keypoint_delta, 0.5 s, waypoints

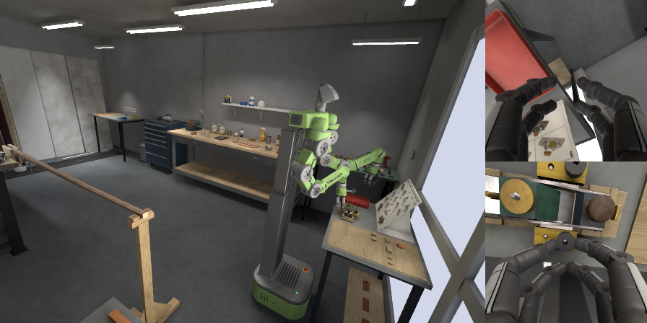R 743 720 1327, 11 99 -9, -35 -4 -93, 18, tips 17 -17 146, 18 17 146, -18 7 147, -18 -6 147. L 1080 631 1581, 0 100 0, 89 0 46, 26, tips 18 21 146, 18 -21 147, -18 -21 147, -18 21 147. Base. Camera 766, 3 32 95, 100 -8 0

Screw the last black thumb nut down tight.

R501500500507501516494498480t501490499i500511500m500514499r500485499 L501501500496500497504500501t500500500i500500500m500500500r500500500
